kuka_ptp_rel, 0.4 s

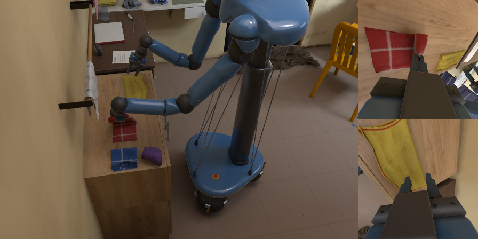R joints 4 11 116 2 -102 -88, 553 -240 913, 42 0 -91, 90 -9 42, 40. L joints 0 36 68 31 -100 6, 647 102 881, 4 -50 -86, -3 -87 50, 3. Torso joints 642. Base. Camera 578 1391 2124, -13 -70 -71, -98 18 1

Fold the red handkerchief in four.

L: PTP_REL {A1 4.84, A2 -0.81, A3 -3.45, A4 5.06, A5 2.04, A6 -5.85}
L: GRIP(1.6)
